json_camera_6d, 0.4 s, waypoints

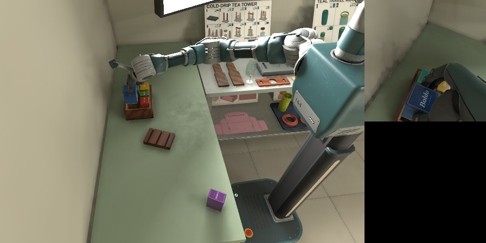R -229 -141 980, -35 65 67, -11 -74 66, 41, tips 15 18 124, 24 74 125, 6 74 125, -10 43 56, -22 41 51. Base. Camera 787, 0 -67 -74
{"arm": {"position": [-0.229, -0.141, 0.980], "rotation": [-0.930, -0.164, -0.331, -0.106, -0.739, 0.665], "gripper": 0.041, "thumb": [0.015, 0.018, 0.124], "index": [0.024, 0.074, 0.125], "middle": [0.006, 0.074, 0.125], "ring": [-0.010, 0.043, 0.056], "little": [-0.022, 0.041, 0.051]}, "base": [0.000, 0.000, 0.000]}

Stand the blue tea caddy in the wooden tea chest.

{"arm": {"position": [-0.229, -0.133, 0.987], "rotation": [-0.929, -0.164, -0.332, -0.107, -0.740, 0.665], "gripper": 0.026, "thumb": [0.016, 0.033, 0.121], "index": [0.023, 0.066, 0.124], "middle": [0.006, 0.066, 0.123], "ring": [-0.011, 0.042, 0.056], "little": [-0.021, 0.041, 0.052]}, "base": [0.000, 0.000, 0.000]}
